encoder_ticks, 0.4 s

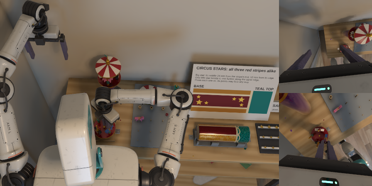R joints 97 19 -93 109 -84 87 -46, 368 -24 146, 0 0 -100, -70 -72 0, 13. L joints 133 14 -132 44 -42 103 -160, 559 215 398, 0 0 -100, 0 -100 0, 128. Torso joints 335. Base. Camera -253 -147 1483, 51 -1 -86, 2 -100 3
3154,2266,995,3293,1095,3043,1525,13,3561,2205,546,2550,1570,3214,226,128,335,0,0,2048

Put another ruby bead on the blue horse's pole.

3129,2266,973,3294,1062,3022,1526,0,3560,2204,546,2549,1570,3215,225,128,335,0,0,2048
